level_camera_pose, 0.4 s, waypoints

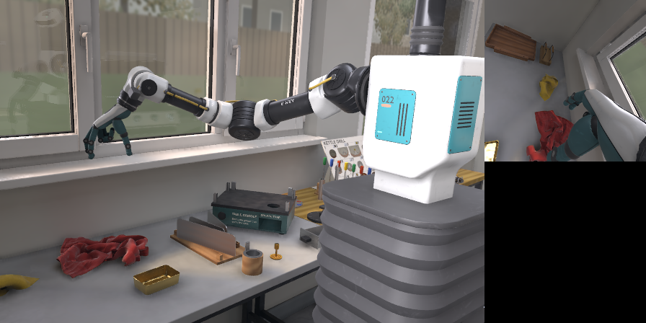R -362 256 1181, 7 100 2, -98 7 -19, 87, tips 15 -4 125, 24 98 126, 6 98 126, -10 40 66, -22 39 60. Base. Camera 1394, 1 22 98, 100 -4 0
R409564545507600502402507481087t500500500i500500500m500500500r500500500l500500500 B500500500

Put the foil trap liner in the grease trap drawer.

R424599538507600499404507525088r500500501l501500501
